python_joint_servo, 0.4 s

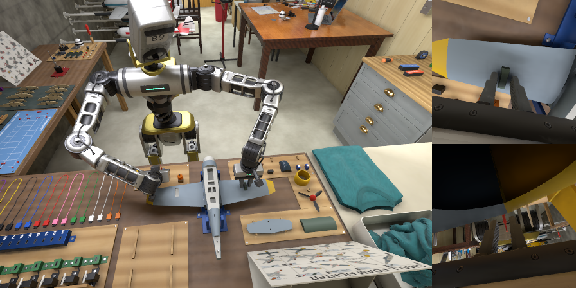R joints 74 13 -105 75 124 -92 60, 298 -29 49, -77 1 -64, -2 -100 0, 20. L joints 91 64 -108 97 89 -73 32, 439 345 82, 0 -1 -100, -2 -100 1, 24. Torso joints 477. Base. Camera 913 159 851, -68 8 -72, 12 99 0
right.servo_j([1.298, 0.223, -1.829, 1.311, 2.167, -1.612, 1.043])
right.gripper.move(0.020)
left.servo_j([1.597, 1.117, -1.882, 1.696, 1.556, -1.281, 0.557])
left.gripper.move(0.024)
torso.move(0.477)
base.move(0.000, 0.000, 0.000)

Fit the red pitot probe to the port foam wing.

right.servo_j([1.258, 0.240, -1.847, 1.370, 2.133, -1.553, 1.068])
right.gripper.move(0.015)
left.servo_j([1.629, 1.130, -1.859, 1.712, 1.573, -1.332, 0.557])
